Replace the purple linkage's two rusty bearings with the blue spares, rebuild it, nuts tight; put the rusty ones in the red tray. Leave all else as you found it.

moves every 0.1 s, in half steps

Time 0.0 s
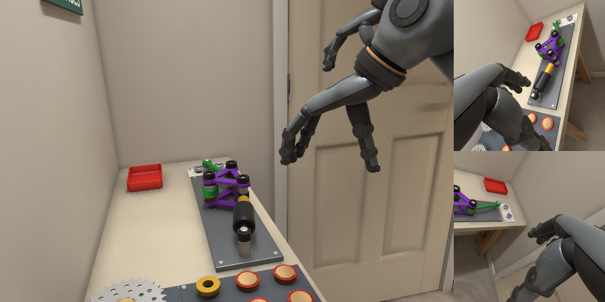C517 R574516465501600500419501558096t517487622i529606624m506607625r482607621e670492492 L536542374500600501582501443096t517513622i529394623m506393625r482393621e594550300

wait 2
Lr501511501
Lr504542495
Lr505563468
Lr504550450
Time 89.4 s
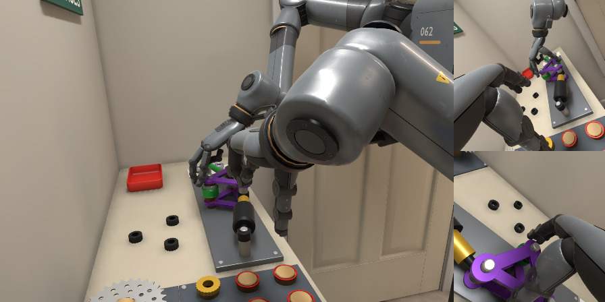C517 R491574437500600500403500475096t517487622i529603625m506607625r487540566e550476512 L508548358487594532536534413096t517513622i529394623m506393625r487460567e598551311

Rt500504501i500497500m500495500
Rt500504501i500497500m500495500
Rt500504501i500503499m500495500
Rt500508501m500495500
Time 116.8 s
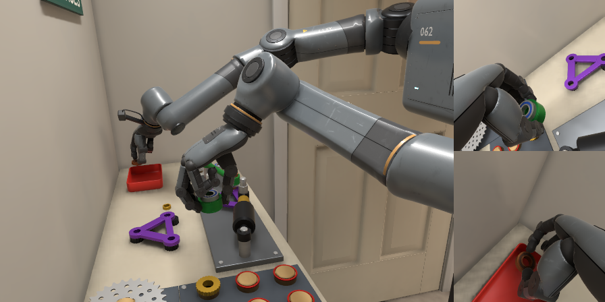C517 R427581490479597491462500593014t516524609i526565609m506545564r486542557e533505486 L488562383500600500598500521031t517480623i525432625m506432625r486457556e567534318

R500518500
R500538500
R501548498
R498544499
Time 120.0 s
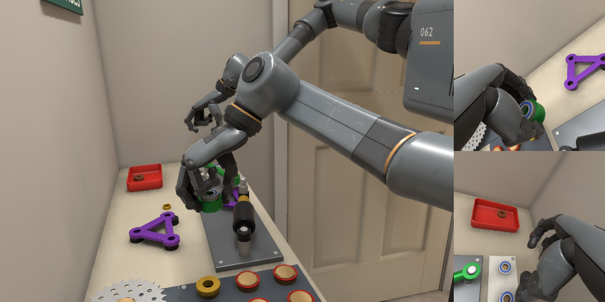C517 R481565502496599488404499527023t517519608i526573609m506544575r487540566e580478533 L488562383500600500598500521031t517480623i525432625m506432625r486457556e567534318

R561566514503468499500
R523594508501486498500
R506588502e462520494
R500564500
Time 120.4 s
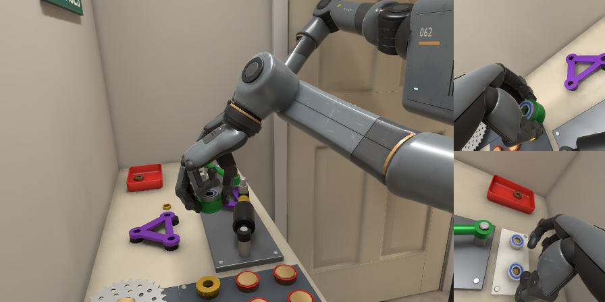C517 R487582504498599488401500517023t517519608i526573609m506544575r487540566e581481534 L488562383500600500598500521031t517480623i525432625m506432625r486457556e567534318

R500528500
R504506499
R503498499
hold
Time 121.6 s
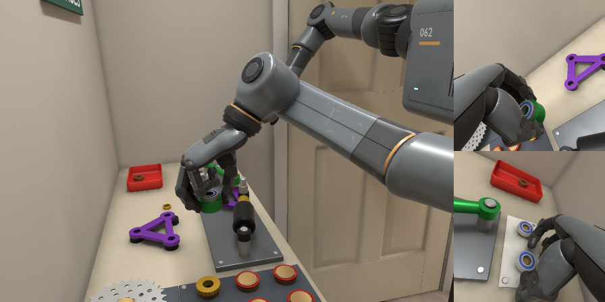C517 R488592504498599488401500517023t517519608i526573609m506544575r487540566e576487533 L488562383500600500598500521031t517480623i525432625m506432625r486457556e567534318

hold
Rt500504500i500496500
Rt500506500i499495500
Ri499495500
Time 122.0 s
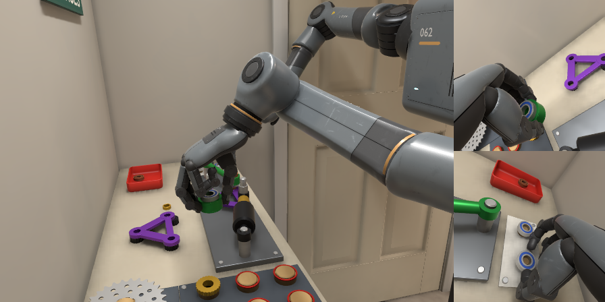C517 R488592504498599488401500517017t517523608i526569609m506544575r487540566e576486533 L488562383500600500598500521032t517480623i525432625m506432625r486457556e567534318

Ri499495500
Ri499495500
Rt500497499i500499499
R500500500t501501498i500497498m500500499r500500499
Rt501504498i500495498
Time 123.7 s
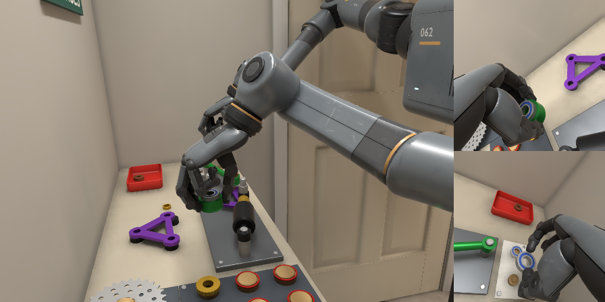C517 R487568495498599488401500512014t516525608i526565610m506544567r487542559e584478534 L488561384500600500598500521032t517480623i525432625m506432625r486457556e567534318

R487490331501472498500t503512495i499487493e418498473
R491496362500478500500t503513495i499486493e427506472
R495504382500480500500t503513494e432508469
R493502388500480500500t503514494i499485492e430506462
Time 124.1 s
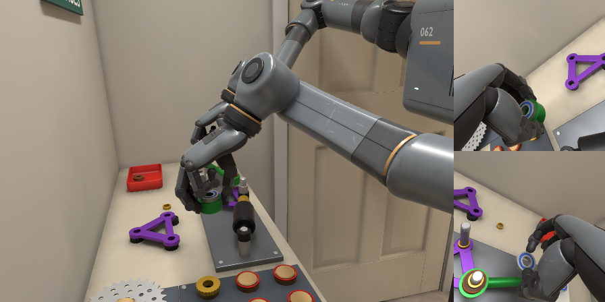C517 R485567462501599488400500493014t516524609i526565610m506545566r487542559e567479527 L488562383500600500598500521032t517480623i525432625m506432625r486457556e567534318

R492502390500482500500t503515494m500500499r500501499e430508456
R492502396499484502500t503514494e439508456
R494500418499486502500m500500498r500501498
R497500444500490500500t503515493i499484491
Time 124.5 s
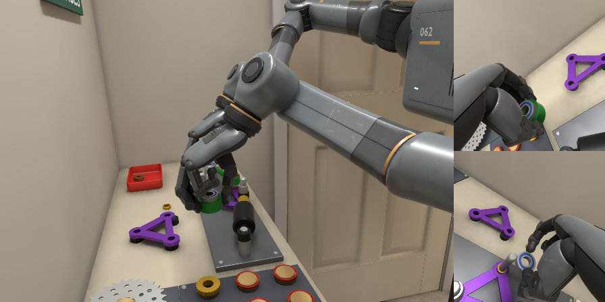C517 R484568440502599489402500481014t516524609i526565610m506545565r486543558e554480518 L488562383500600500598500521032t517480623i525432625m506432625r486457556e567534318

R501500473t503514494i499485492
hold
hold
hold
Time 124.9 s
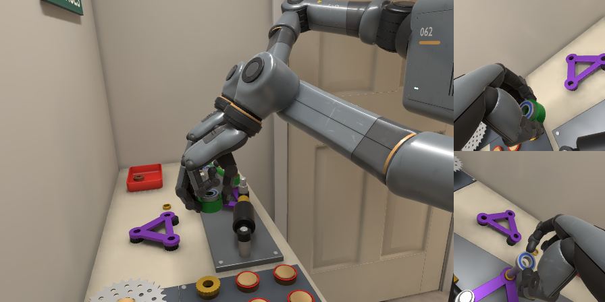C517 R484568436503599489402500479014t516524609i526565610m506545564r486543557e552481516 L488562383500600500598500521032t517480623i525432625m506432625r486457556e567534318

hold
R500502500
R497506501501500498500
R497508501
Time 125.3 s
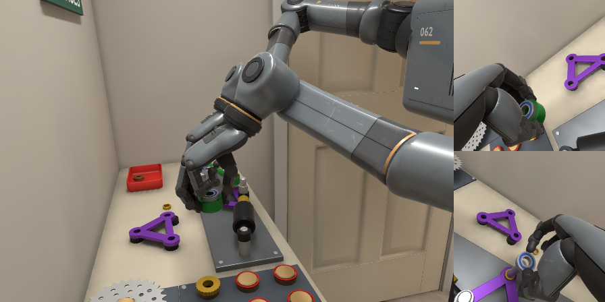C517 R483569437504599489402501479014t516524609i526565610m506545564r486543557e552481516 L488562383500600500598500521032t517480623i525432625m506432625r486457556e567534318

R500508500501500498500
R500508500
R500508500
hold
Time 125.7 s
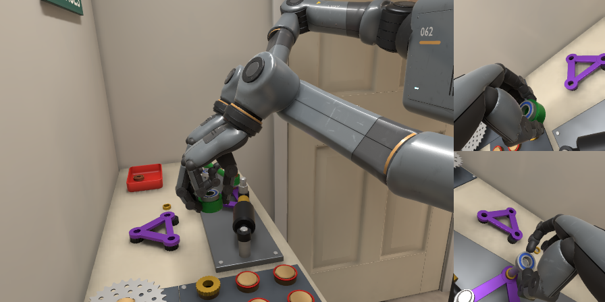C517 R484570436504599489402502479014t516524609i526565610m506545564r486543557e551482515 L488562383500600500598500521032t517480623i525432625m506432625r486457556e567534318

R500498500t504519492i498482490
hold
hold
Rt505519491
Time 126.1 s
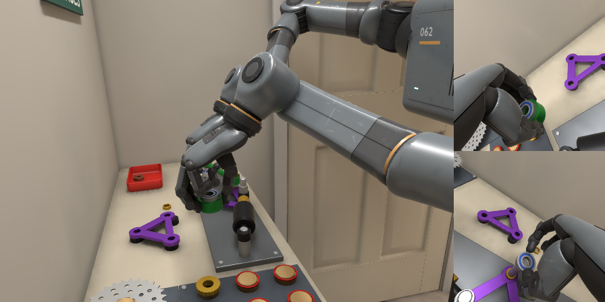C517 R483570436504599489402502479014t516524609i526565610m506545564r486543557e551482515 L488562383500600500598500521032t517480623i525432625m506432625r486457556e567534318

hold
hold
Rt504514493i499486492m500501499r500500499
R501498498503500499500
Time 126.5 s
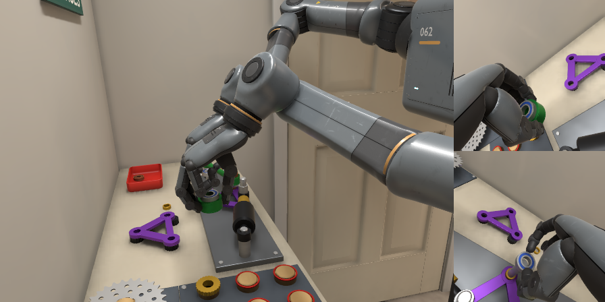C517 R483570436504599489402502479015t517524609i526565610m506545563r486543556e551481515 L488562383500600500598500521032t517480623i525432625m506432625r486457556e567534318

R501500498503500497500
R500506500
R500506500
Rt503516493i499484492m500499500r500500501
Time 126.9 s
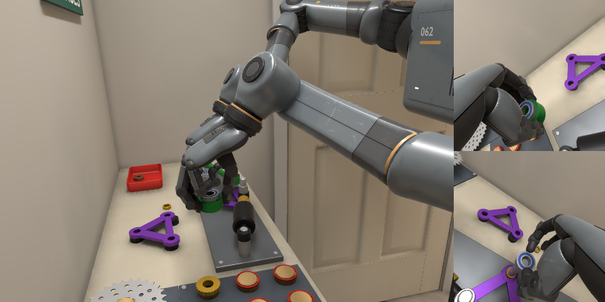C517 R484571436506599490402503479015t518524609i526565610m506546563r486543556e550481514 L488562383500600500598500521032t517480623i525432625m506432625r486457556e567534318

R500504500t503519492i499482490
Rt503515494i499485492
Rt503514494
R500508500
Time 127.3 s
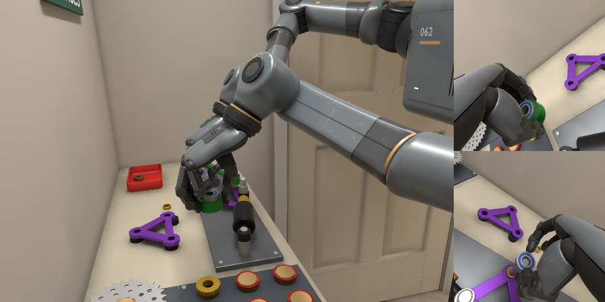C517 R483571436505599490402503479014t518524609i526565610m506545563r486543557e550481514 L488562383500600500598500521032t517480623i525432625m506432625r486457556e567534318

R500524500
R501538498
R501546498
R500546500
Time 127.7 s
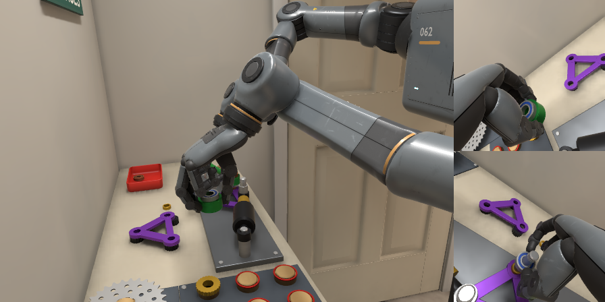C517 R484580436506599490402504479014t518524609i526565610m506545563r486543557e548486514 L488562383500600500598500521032t517480623i525432625m506432625r486457556e567534318

R500540500
R501528498
R501512498
Rt503516493i499484492
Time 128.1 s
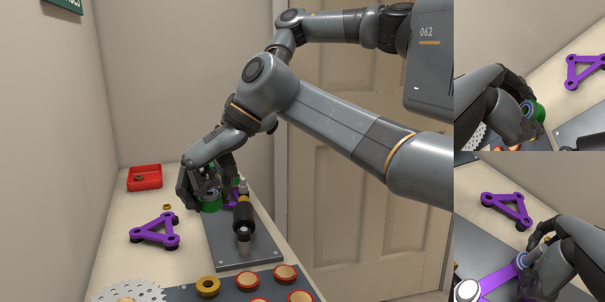C517 R484585437506599490402503479014t518524609i526565610m506545563r486543557e547490513 L488562384500600500598500521032t517480623i525432625m506432625r486457556e567534318

Rt503519491i499482490 Lt505454480i498525491
Rt503522490i498479488
Rt502512496i499489495
Rt501500500i500499500
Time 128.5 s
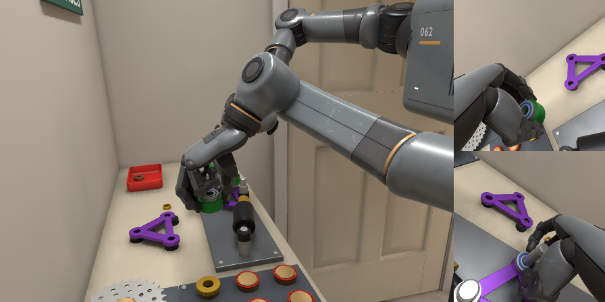C517 R484585436506599490402503479014t516524609i526565610m506545563r486543557e547491513 L488562383500600500598500521031t516480623i525432625m506432625r486457556e567534318

Rt501499500i500501500
Rt501498500i500502500
Rt500497500i500503500
Rt500494500i501508500m500499504r500499504
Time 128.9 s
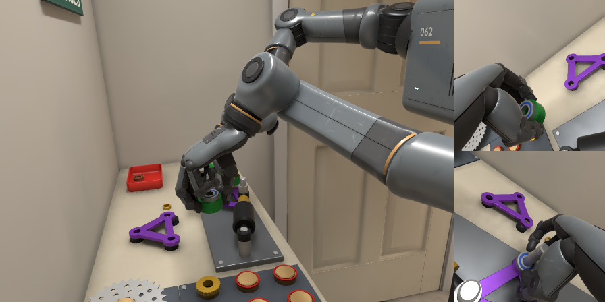C517 R484585436506599490402503479018t517522609i526568610m506545563r486543557e547491513 L488562383500600500598500521031t516480623i525432625m506432625r486457556e567534318

Rt500497499m500500506r500499505
Ri500504499m500501507r500499505
R500500500m500500506r500499505
Rm500500505r500499505
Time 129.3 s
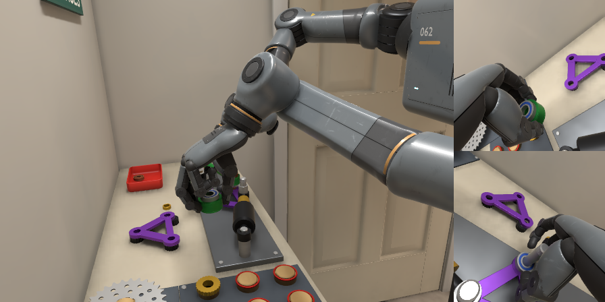C517 R484585436506599490402503479023t517519608i526573609m506544572r487541564e547491513 L488562383500600500598500521031t516480623i525432625m506432625r486457556e567534318

R500482500m500499504
R500448500e508462503
R500426500e515450507
R503428499e516454508
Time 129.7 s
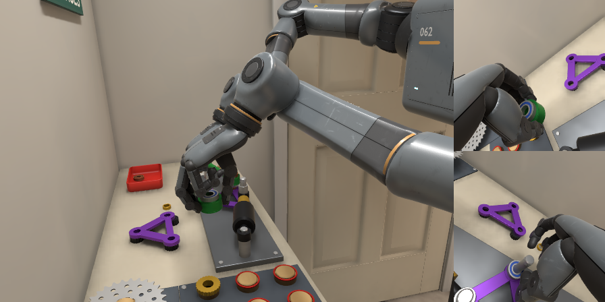C517 R483574436505599490402503479023t517519608i526573609m506544575r487541566e549484514 L488562383500600500598500521031t516480623i525432625m506432625r486457556e567534318

R494438538500502500500e534460524 L500500513
R478446604499508502500e561466545 L498500539
R470462642497512501500e572476551 L497502566
R473480639497510501500e561486539 L494500587
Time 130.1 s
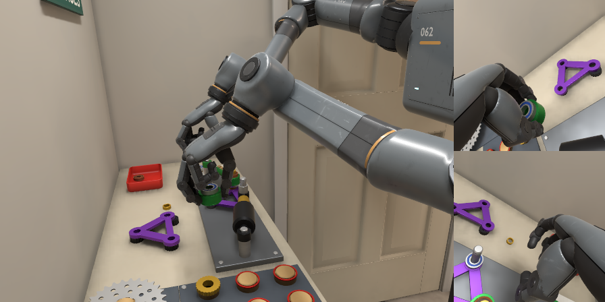C517 R478563459504599489401502485023t517519608i526573609m506544575r487541566e560477522 L487562394500600500598500521031t516480623i525432625m506432625r486457556e563534324

R475492625497510501500e547492528 L494504593
R474492618499510502500 L494504593
R475492614500508500500 L494504595
R476494610500508500500 L495504597
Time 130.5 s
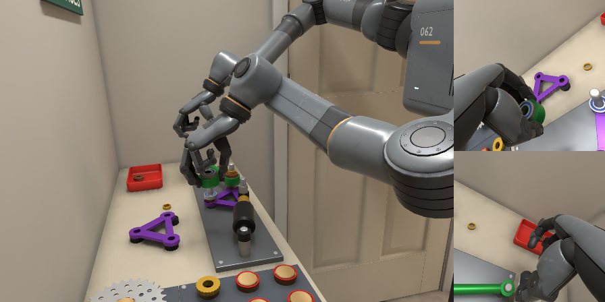C517 R472562485502599488400501492023t517519608i526573609m506544575r487541566e570475528 L485563415501600500598499521031t516480623i525432625m506432625r486457556e556533340

R479494596499508502500 L496504596
R484496573499506502500 L496504589e482482574
R492496544501504503500 L496502575t507454480
R496496518502502501500 L496500556
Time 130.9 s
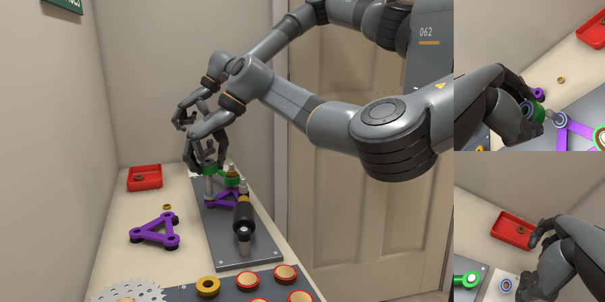C517 R469561499500599487400500496023t517519608i526573609m506544575r487541566e573476529 L484564433501600500598499521031t517480623i525432625m506432625r486457556e552530357

R499498502 L499500534
L500500513
hold
L500498500
